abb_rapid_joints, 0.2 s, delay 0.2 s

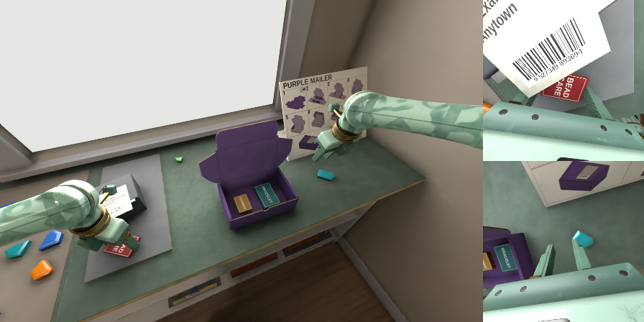R joints 102 47 -107 90 106 -74 45, 585 -264 917, 25 9 -97, 35 -94 1, 34. L joints 41 73 -58 127 92 -96 69, 346 331 820, 0 0 -100, -20 -98 0, 79. Torso joints 300. Base. Head 0 46. Camera 162 0 1336, 69 0 -72, 0 -100 0
T_ROB_R: MoveAbsJ [102.5,46.9,-106.5,90.3,106.4,-73.6,45.1], vmax, fine, tool0;
T_ROB_R: g_MoveTo 34.2;
T_ROB_L: MoveAbsJ [41.0,73.4,-57.7,126.9,92.4,-95.8,68.9], vmax, fine, tool0;
T_ROB_L: g_MoveTo 79.0;
Set_torso [299.8];
Set_base [0.0,0.0,0.0];
Set_head [-0.1,46.1];

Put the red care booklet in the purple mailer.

T_ROB_L: MoveAbsJ [42.8,74.3,-57.1,128.3,95.5,-97.9,70.1], vmax, fine, tool0;
T_ROB_L: g_MoveTo 74.2;
Set_base [0.0,-0.2,0.0];
